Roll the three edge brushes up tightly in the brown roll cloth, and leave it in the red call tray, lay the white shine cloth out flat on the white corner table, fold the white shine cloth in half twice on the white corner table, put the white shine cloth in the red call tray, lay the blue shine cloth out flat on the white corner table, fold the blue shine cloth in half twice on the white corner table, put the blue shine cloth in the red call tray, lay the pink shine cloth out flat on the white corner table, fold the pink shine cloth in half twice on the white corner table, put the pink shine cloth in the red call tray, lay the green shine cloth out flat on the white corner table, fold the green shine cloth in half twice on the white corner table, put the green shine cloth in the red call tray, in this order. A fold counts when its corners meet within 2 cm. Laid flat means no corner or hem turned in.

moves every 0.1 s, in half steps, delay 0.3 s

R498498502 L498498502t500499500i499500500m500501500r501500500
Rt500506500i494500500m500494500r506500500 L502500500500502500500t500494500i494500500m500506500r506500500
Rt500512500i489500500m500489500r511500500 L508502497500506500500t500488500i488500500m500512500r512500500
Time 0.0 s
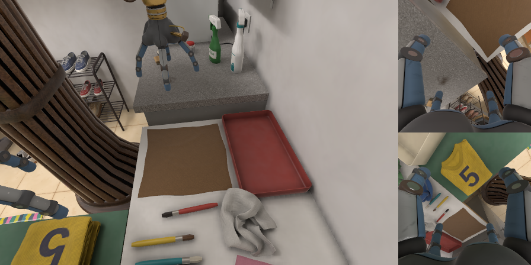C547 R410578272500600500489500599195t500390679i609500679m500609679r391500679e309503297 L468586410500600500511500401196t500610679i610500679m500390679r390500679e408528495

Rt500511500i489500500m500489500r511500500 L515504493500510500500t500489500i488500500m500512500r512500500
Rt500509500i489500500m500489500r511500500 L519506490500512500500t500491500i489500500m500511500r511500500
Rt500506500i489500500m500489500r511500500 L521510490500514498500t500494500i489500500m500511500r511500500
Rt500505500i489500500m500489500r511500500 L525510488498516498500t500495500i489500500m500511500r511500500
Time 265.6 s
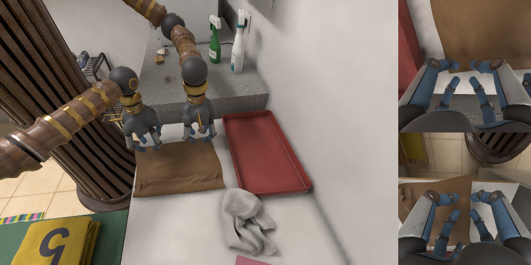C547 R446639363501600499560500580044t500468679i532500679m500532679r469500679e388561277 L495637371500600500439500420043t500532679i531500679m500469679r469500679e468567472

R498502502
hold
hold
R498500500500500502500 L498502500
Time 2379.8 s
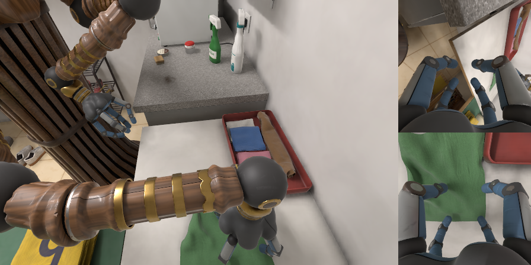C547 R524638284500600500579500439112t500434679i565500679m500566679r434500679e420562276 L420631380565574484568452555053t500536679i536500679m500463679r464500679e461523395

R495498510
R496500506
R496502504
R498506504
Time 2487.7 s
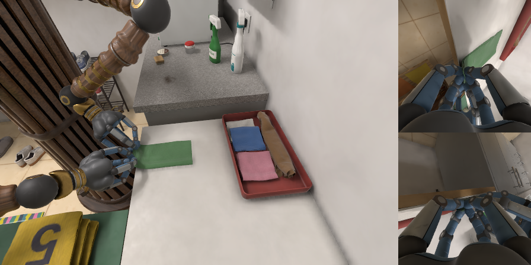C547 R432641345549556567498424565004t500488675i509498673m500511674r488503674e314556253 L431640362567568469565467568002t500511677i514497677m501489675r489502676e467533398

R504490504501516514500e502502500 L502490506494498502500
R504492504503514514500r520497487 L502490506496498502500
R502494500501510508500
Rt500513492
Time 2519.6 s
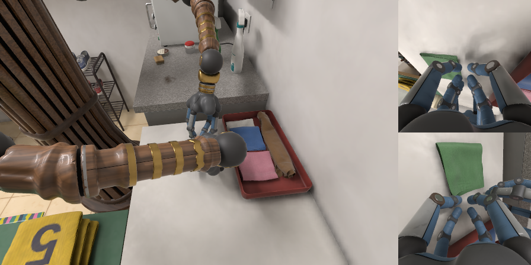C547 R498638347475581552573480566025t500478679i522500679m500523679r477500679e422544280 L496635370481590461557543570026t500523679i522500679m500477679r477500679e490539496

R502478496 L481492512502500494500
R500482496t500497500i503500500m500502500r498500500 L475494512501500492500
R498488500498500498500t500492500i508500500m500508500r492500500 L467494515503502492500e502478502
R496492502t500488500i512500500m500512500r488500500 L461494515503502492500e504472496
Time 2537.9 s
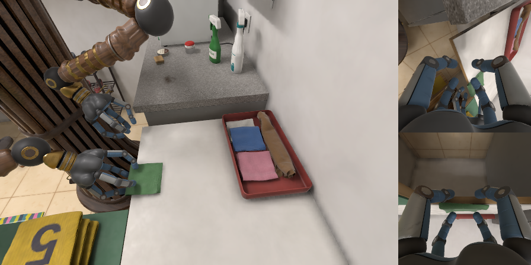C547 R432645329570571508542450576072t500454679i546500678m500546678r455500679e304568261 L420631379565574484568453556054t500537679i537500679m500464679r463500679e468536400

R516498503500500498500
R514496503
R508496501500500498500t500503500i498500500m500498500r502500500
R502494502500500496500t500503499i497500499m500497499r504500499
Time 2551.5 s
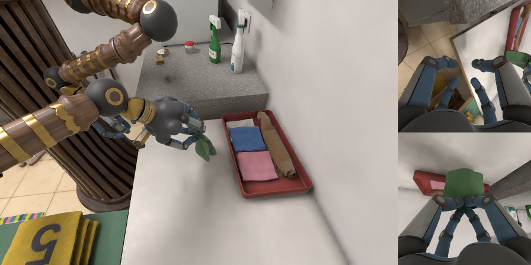C547 R496605347562572530515451586010t500485677i514498676m498514676r488502675e381544251 L420631379565574484568453556054t500537679i537500679m500464679r463500679e470542401

Re500508498 L498500502e506514506
R498500504e502506498 Le506510506
Re502510498 Le504508504
Re500506500 Le504502506
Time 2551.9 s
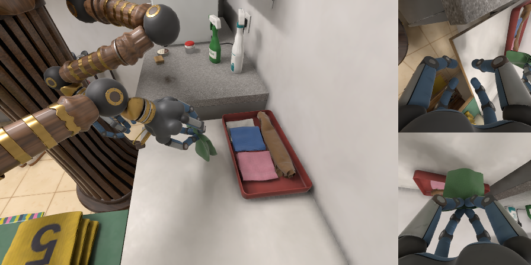C547 R496605347562572530515451586010t500485677i514498676m498514676r488502675e381546251 L420631379565574484568453556054t500537679i537500679m500464679r463500679e471545402

hold
hold
hold
hold
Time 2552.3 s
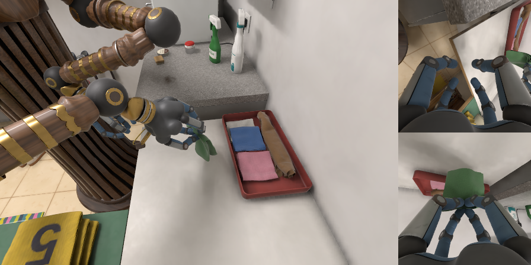C547 R496606348562572530515451586010t500485677i514498676m498514676r488502675e381547251 L420631379565574484568453556054t500537679i537500679m500464679r463500679e471546403

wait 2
R515496507500494500500
R529496512502490498500
R535496513502488498500
R533496513500486498500t500506497i491502496m502492496r508498496
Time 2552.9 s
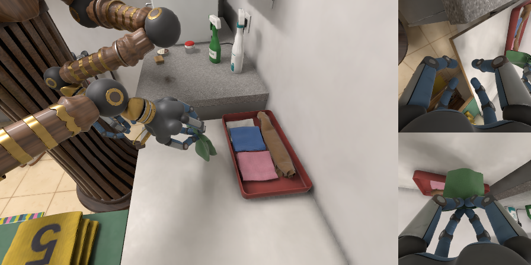C547 R497605348562572532513451586010t500485677i514498676m498514676r488502675e382546251 L420631379565574484568453556054t500537679i537500679m500464679r463500679e471546403

R533494513500486498500t500505497i493502496m502493496r507498496
R531494514500488500500r507498497
R533494513500488498500i492502496
R533496513502488498500e527500514 Le504498504
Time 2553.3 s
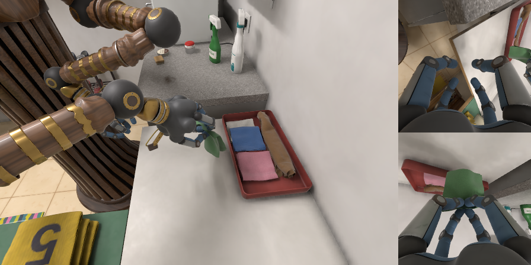C547 R505605351559571538504450587010t500485677i514498676m498514676r488502675e387545254 L420631379565574484568453556054t500537679i537500679m500464679r463500679e471546403

R533496513502488498500
R533494513500488498500
R533494513500488498500t500506497
R533496515502486498500
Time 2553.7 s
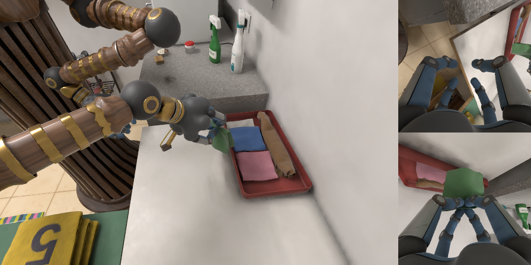C547 R512604353556570544495450586010t500484677i514498676m498514676r488501676e393544256 L420631379565574484568453556054t500537679i537500679m500464679r463500679e471546403

R533496513502486498500
R531496514500488498500
R527498516502486498500
R524500518504484498500
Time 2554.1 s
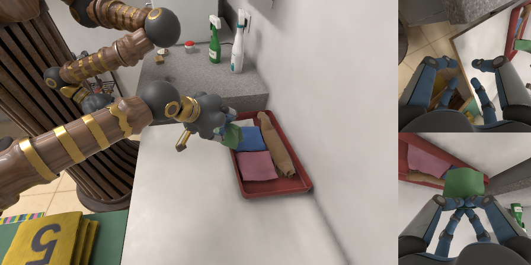C547 R520603356551569551486449585010t500484677i514498676m498514676r488501676e400548260 L420631379565574484568453556054t500537679i537500679m500464679r463500679e471546403

R521502516506484496500
R522500518506482496500e528538522
R522500518504482498500
R522498520504484496500t500507496i491502494m502491495r509499495
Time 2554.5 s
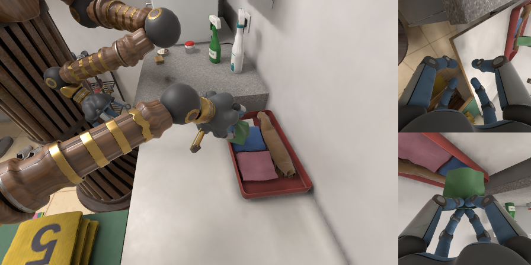C547 R526603360546567558475447581010t500484677i514498676m498514676r488501676e405556263 L420631379565574484568453556054t500537679i537500679m500464679r463500679e471546403

R522502518506484496500t500506497i492502495m502492496r507499496
R522502518506482498500
R522502518506482498500i492501496
R522500520506482496500
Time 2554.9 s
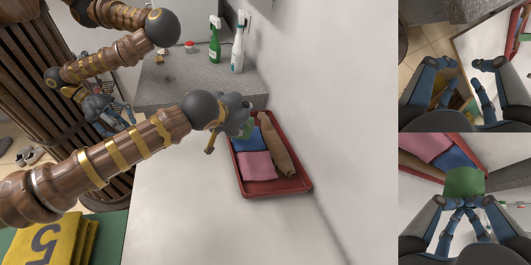C547 R531604364539564566463445575010t500485677i514499676m498514676r488502676e411563269 L420631379565574484568453556054t500537679i537500679m500464679r463500679e471546403

R522500518504482496500
R522500518504484496500
R522500518504484496500
R520502519504482498500e542508545
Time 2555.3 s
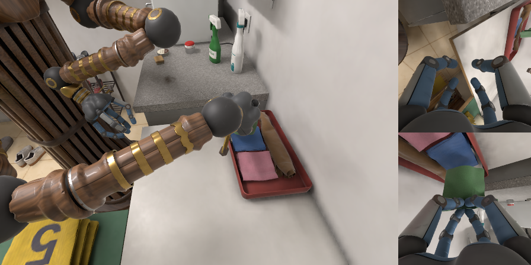C547 R535604367530560574451443566009t500485677i514498676m498514676r488502676e418570276 L420631379565574484568453556054t500537679i537500679m500464679r463500679e471546402

R518502519506484500500e540502543
R511506517506486500500e533508539
R507508515504486500500
R505506516504486502500
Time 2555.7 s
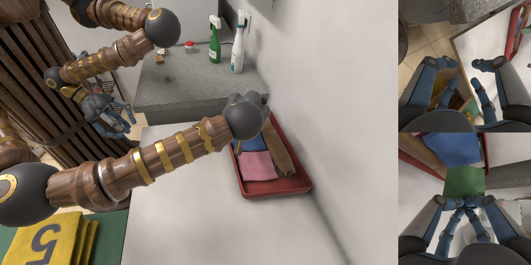C547 R540605371521556580442441557009t500485677i514498676m498514676r488502676e425572284 L420631379565574484568453556054t500537679i537500679m500464679r463500679e471546402

R507506517504486502500
R507508517504484500500
R507508515504484500500
R507508515506486502500
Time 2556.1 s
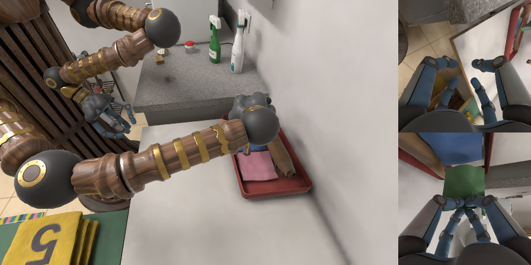C547 R541606374511553584437439548009t500485677i514498676m498514676r488502676e431573293 L420631379565574484568453556054t500537679i537500679m500464679r463500679e471546402

R507508515506486502500
R503506518504486502500
R501502512502492500500
hold
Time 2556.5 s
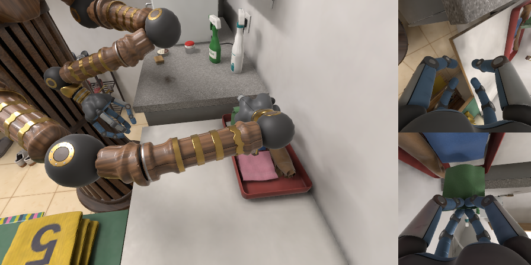C547 R543609377501549587432436537009t500485677i514498676m498514676r488502676e438573304 L420631379565574484568453556054t500537679i537500679m500464679r463500679e471546402

hold
hold
hold
R498498504
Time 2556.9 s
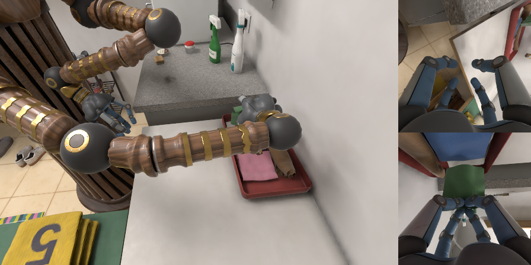C547 R543609378498548587431436534009t500485677i514499676m498514676r488502676e440573308 L420631379565574484568453556054t500537679i537500679m500464679r463500679e471546402

hold
hold
hold
R496498502500498500500
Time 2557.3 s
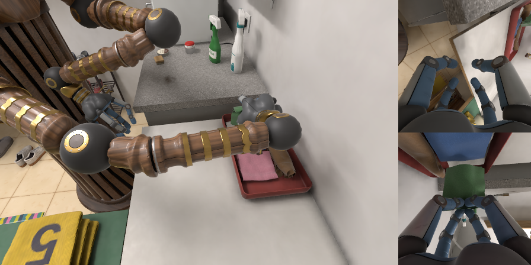C547 R543609378498549587431436534009t500485677i514499676m498514676r488502676e440572308 L420631379565574484568453556054t500537679i537500679m500464679r463500679e471546402

hold
hold
hold
R498498502
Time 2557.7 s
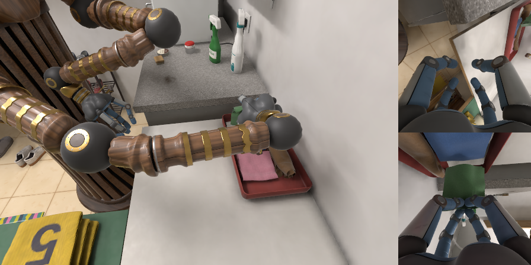C547 R543609379497548587431436533009t500485677i514499676m498514676r488502676e441572308 L420631379565574484568453556054t500537679i537500679m500464679r463500679e471546402

hold
hold
hold
hold
hold
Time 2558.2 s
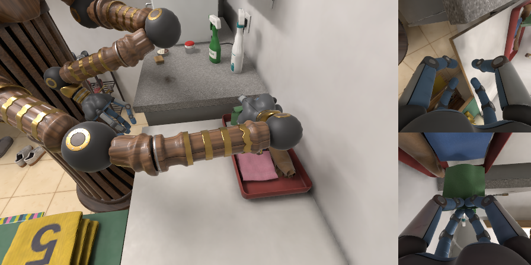C547 R543609378497548587431436533009t500485677i514499676m498514676r488502676e441572309 L420631379565574484568453556054t500537679i537500679m500464679r463500679e471546402

hold
R498500500
R498504498
R498506498498500502500
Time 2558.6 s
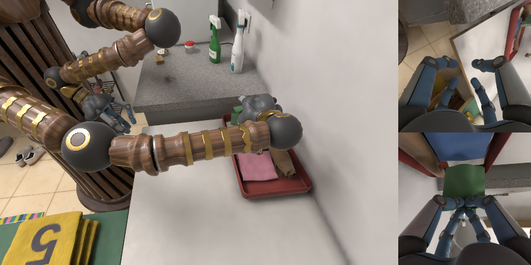C547 R543609378497548587431436533009t500485677i514499676m498514676r488502676e441572308 L420631379565574484568453556054t500537679i537500679m500464679r463500679e471546402

R498506498
R498508496
R496510494498500500500
R498508494
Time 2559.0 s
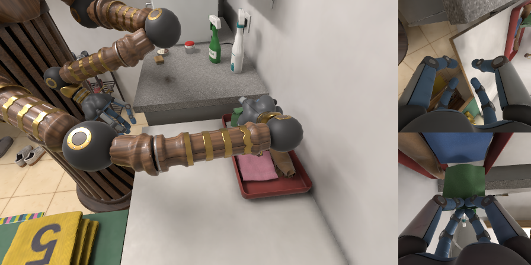C547 R544610377496549587431436533009t500485677i514499676m498514676r488502676e441572309 L420631379565574484568453556054t500537679i537500679m500464679r463500679e471546402

R498508494498500502500
R498508494
R500508494498500500500
R498506494496498500500
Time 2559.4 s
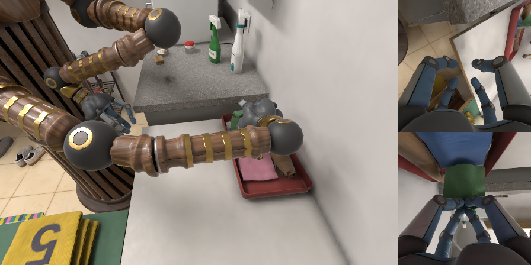C547 R543613376496550587432435534009t500485677i514498676m498514676r488502676e442573310 L420631379565574484568453556054t500537679i537500679m500464679r463500679e471546402

R497504492
R499504488496500500500
R499504486496500500500
R499504486494500502500
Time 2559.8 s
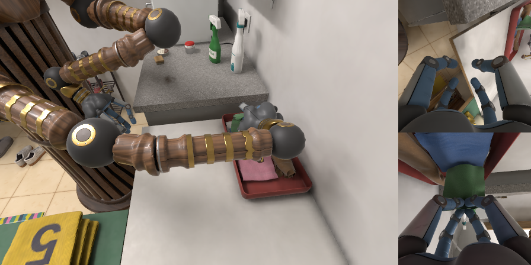C547 R544615373495551586432435534009t500485677i514498676m498514676r488502676e443572312 L420631379565574484568453556054t500537679i537500679m500464679r463500679e471546402

R499502486494500502500
R499502486494500500500
R497502484494500498500
R497502484494500500500
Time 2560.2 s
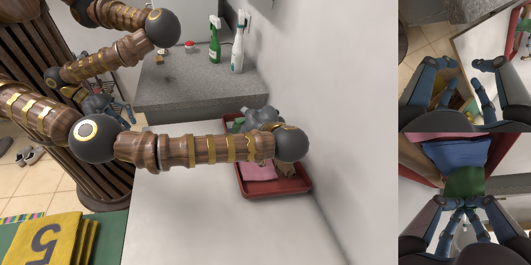C547 R544616369494554584433436537009t500485677i514498676m498514676r488502676e444570313 L420631379565574484568453556054t500537679i537500679m500464679r463500679e471546402

R499504484494500500500
R499504486494500500500
R497504486494500500500
R497504486494500498500
